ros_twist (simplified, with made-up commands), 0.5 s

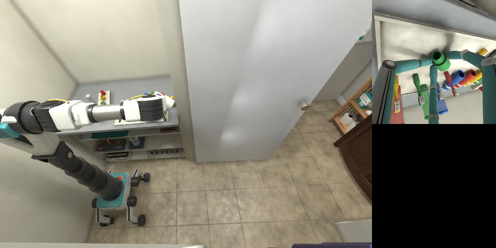R 420 -467 25, 40 46 -79, 6 85 53, 21, tips 0 -9 200, 28 16 200, -8 4 200. Base. Camera -407 -776 998, 59 7 -81, -2 -100 -9

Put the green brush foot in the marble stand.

twist: {linear: {x: -0.001, y: 0.000, z: 0.039}, angular: {x: 0.00, y: 0.00, z: 0.00}}
gripper: {position: 0.006}
thumb: {thumb_x: 0.000, thumb_y: 0.000, thumb_z: 0.000}
index: {index_x: 0.000, index_y: 0.000, index_z: 0.000}
middle: {middle_x: 0.000, middle_y: 0.000, middle_z: 0.000}
cmd_vel: {linear: {x: 0.000, y: 0.000}, angular: {z: 0.000}}
